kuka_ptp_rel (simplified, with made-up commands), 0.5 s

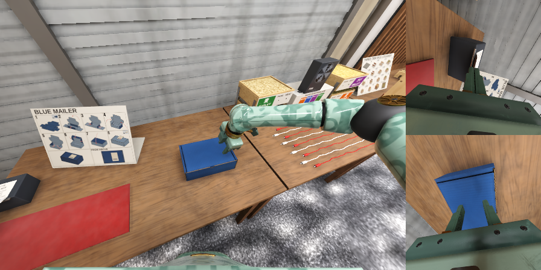R joints 94 27 -110 92 98 -65 -20, 520 -91 143, 19 18 -96, -93 -27 -24, 43. L joints 34 83 -117 55 -61 -69 139, 268 784 91, 87 34 -35, 33 13 94, 0. Torso joints 383. Base. Head 0 46. Camera 131 1 621, 69 0 -72, 0 -100 0

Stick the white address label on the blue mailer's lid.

R: PTP_REL {A1 -4.93, A2 -0.21, A3 5.65, A4 -10.65, A5 0.79, A6 7.26, A7 -12.96}
R: GRIP(0.0)
L: PTP_REL {A1 6.01, A2 9.79, A3 5.91, A4 8.86, A5 -12.01, A6 10.17, A7 -4.00}
L: GRIP(0.0)
